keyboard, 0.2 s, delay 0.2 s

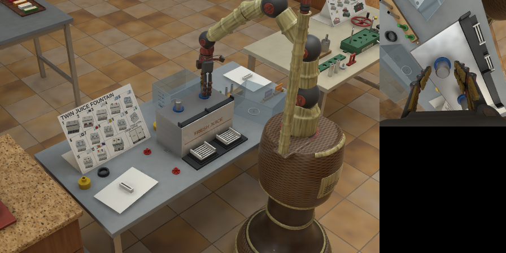R 88 1380 2125, -2 100 -1, 24 0 -97, 66. Base. Camera 1616, 1 61 79, 100 -1 0

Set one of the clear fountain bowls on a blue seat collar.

> a16 r15 w30 q5 x40
